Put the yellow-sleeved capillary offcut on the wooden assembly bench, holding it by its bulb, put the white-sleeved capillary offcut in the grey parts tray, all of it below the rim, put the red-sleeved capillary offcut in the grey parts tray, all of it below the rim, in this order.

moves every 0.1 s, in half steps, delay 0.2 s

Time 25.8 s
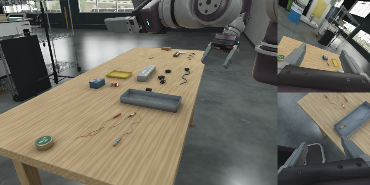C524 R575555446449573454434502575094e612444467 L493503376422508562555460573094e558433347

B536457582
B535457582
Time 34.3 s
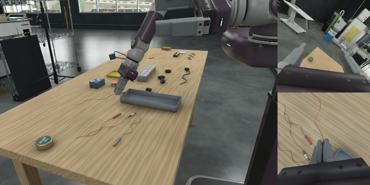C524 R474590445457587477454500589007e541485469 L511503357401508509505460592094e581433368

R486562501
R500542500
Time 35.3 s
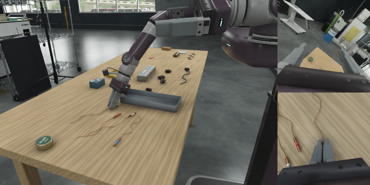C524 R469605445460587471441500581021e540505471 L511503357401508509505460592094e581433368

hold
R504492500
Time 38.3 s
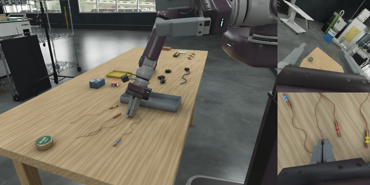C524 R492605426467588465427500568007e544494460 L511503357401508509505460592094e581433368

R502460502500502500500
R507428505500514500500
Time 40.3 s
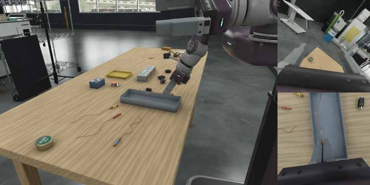C524 R533589448455588516534500594007e584476459 L511503357401508509505460592094e582434369

hold
hold
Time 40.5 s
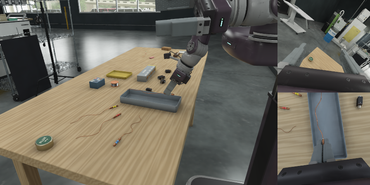C524 R533589448456588516535500594007e584476459 L511503357401508509505460592094e582433369

hold
R502498502
hold
R502498502
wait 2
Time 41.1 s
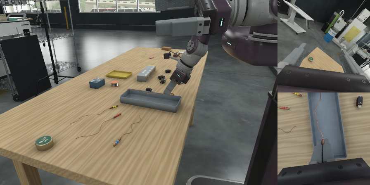C524 R533589448456588516535500594007e584476459 L511503357401508509505460592094e582433369

hold
R502526502e487520489
R502554502e478542482 Le498500498
R502564500e480552484 Le497498494
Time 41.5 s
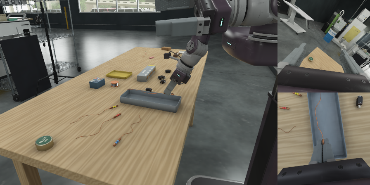C524 R533589448456588516535500594007e583477458 L511503357401508509505460592094e582434369

R502556498e485548487 Le497498494
R504540500e489536491
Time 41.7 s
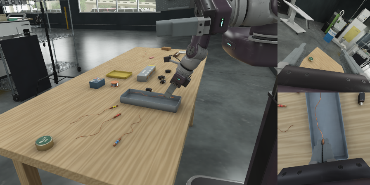C524 R533596448456588517535500594007e580483456 L511503357401508509505460592094e582433369

R502524502
R502510502
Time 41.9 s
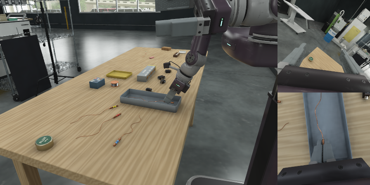C524 R533602448456588517535500594007e579487455 L511503357401508509505460592094e582433369

hold
hold
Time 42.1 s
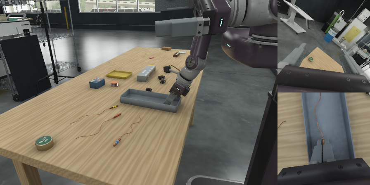C524 R533604448456588516535500594007e579488455 L511503357401508509505460592094e582433369

hold
R500500500500500500519
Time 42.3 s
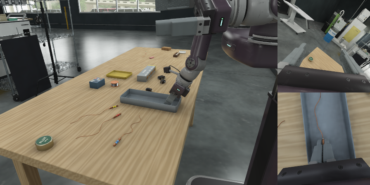C524 R533604448456588516535500594007e579488455 L511503357401508509505460592094e582433369

hold
R502498502
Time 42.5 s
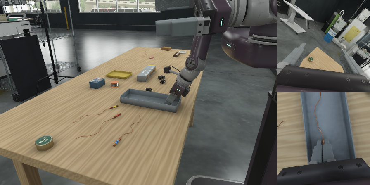C524 R533604448456588516535500594007e579488454 L511503357401508509505460592094e582433369

hold
R500480502500498500500
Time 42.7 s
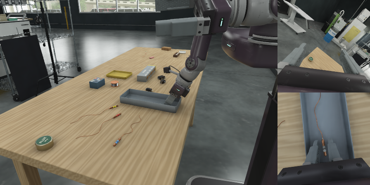C524 R533604448456588516535500594026e579488454 L511503357401508509505460592094e582433369

R500450502e496450498 Le500500500
R486428497500484502500e497432506 Le500500502
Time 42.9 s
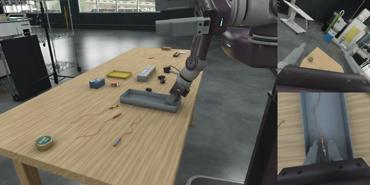C524 R533604448456588516535500594026e579487455 L511503357401508509505460592094e582433369

R461426490500462502500e496438524 Le500500502
R434446483500446502500
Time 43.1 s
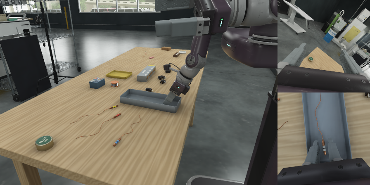C524 R533597448456588515533500595026e579480455 L511503357401508509505460592094e582433369

R413476479500438502500
R405498475500438502500
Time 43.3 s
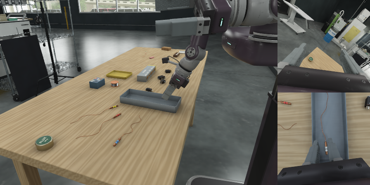C524 R528590446453588507517500599026e578475459 L511503357401508509505460592094e582434369

R403504476500438502500
R403504476498438502500
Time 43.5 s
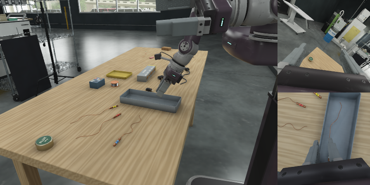C524 R518589443452588497494500600026e574478462 L511503357401508509505460592094e582434369

R405504477498438502500
R407502477498436502500
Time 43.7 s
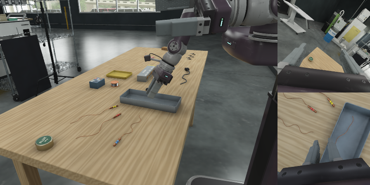C524 R508589440454588486472500596026e569482465 L511503357401508509505460592094e582434369

R407502477498436502500
R418502480498444504500
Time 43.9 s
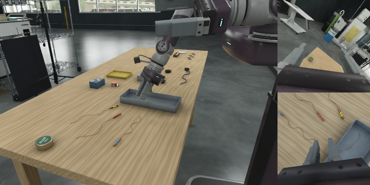C524 R498590437458588476451500587026e563488467 L511503357401508509505460592094e582433369

R434502485498458504500
R459500490498474502500
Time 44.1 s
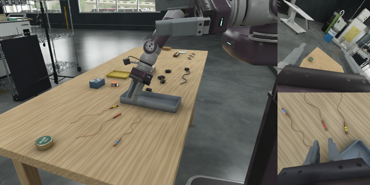C524 R489591435464587467433500574026e557495469 L511503357401508509505460592094e582433369

hold
R498498498
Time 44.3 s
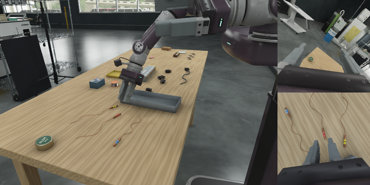C524 R482591433468587462423500564026e554500470 L511503357401508509505460592094e582433369

R502498500
hold
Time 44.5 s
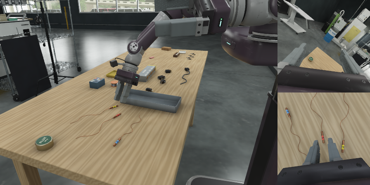C524 R481591433469587461422500562026e553500470 L511503357401508509505460592094e582433369

R497512492
R487538475
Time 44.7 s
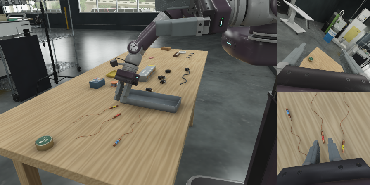C524 R481591433469587461422500562026e553500470 L511503357401508509505460592094e582433369

R483554468
R485556469e482560480 Le498500500
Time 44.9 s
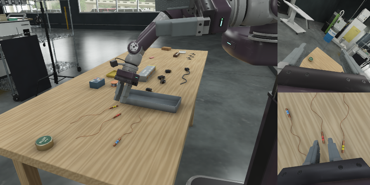C524 R480593431469587461422500562026e552504468 L511503357401508509505460592094e582434369

R490544477e484544484 Le500500496
R495528486
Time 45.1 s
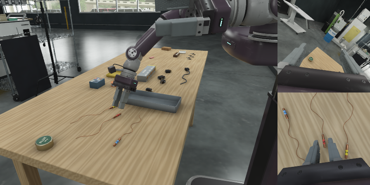C524 R478600428470587461422501562026e550511466 L511503357401508509505460592094e582433369

R498510496
R500502500
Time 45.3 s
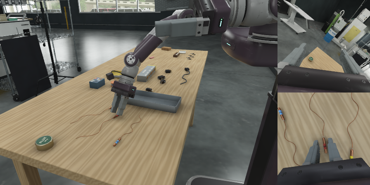C524 R477604425470587461422501562026e549514465 L511503357401508509505460592094e582433369

R502502500500498502500
hold
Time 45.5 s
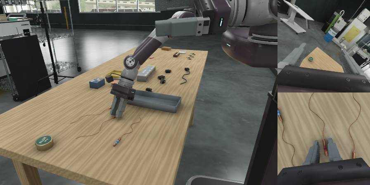C524 R477605425469587461422500562026e549515465 L511503357401508509505460592094e582433369

R502502500500500500500
R502502502500502500474
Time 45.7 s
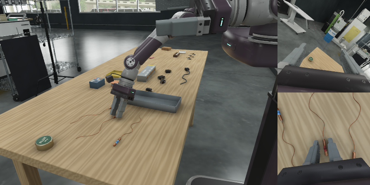C524 R477605425469587461421500562026e549515465 L511503357401508509505460592094e582433369

hold
R500502502
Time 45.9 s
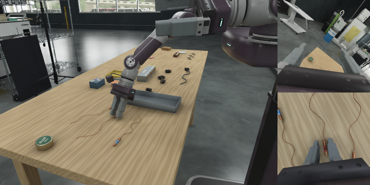C524 R477605425469587461421500562026e549515465 L511503357401508509505460592094e582433369

hold
R500488502
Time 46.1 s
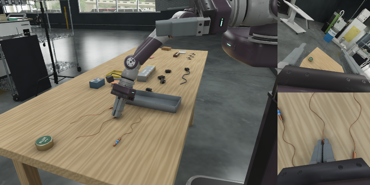C524 R477605425469587461422500562007e549515465 L511503357401508509505460592094e582433369

R502466502
R504434504500508500500
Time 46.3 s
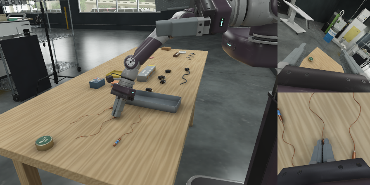C524 R477605425469587461422500562007e549514465 L511503357401508509505460592094e582433369

R517408508500524500500
R540412520500540498500
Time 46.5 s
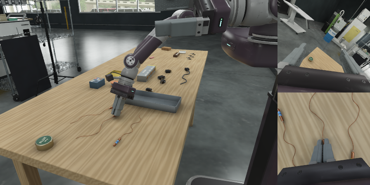C524 R477601425468587461422500563007e549508465 L511503357401508509505460592094e582433369

R572446533500550498500
R591480545500556498500
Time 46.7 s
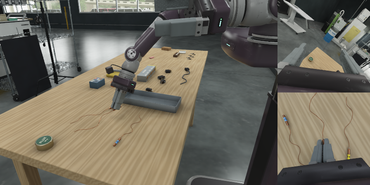C524 R478591426464586465430499571007e552494464 L511503357401508509505460592094e582433369

R600498550500558498500
R602504552502558498500
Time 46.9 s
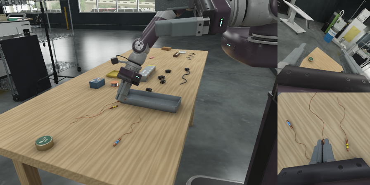C524 R486586430458586472444500583007e558485464 L511503357401508509505460592094e582433369

R604506552502558498500
R602504552502558498500
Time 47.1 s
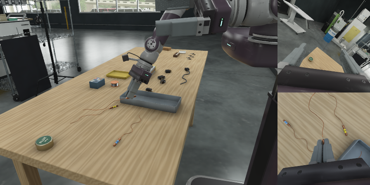C524 R496586435453586481463501593007e564481463 L511503357401508509505460592094e582433369

R604504554500560498500
R604506554500560498500
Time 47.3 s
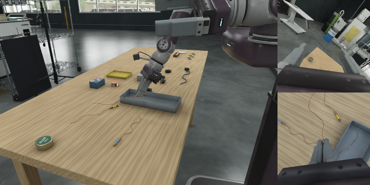C524 R506587441451587491482501598007e569477462 L511503357401508509505460592094e582433369

R604506552502558498500
R593504547502552498500
